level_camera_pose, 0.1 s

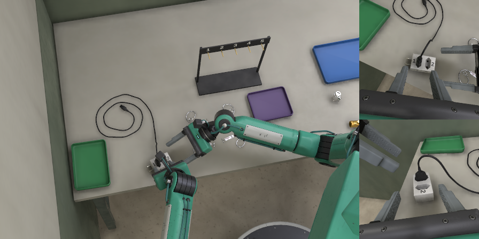R 20 1642 593, -80 44 -41, -46 1 89, 76. L -21 1593 527, -28 80 53, 89 0 46, 44. Camera 2504, 2 91 40, 100 -2 0
R505911398420544459454501589076 L495898382472580553589500546044

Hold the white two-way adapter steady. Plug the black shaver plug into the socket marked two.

R502913397420544458454501589073 L494900383472580553589500546041
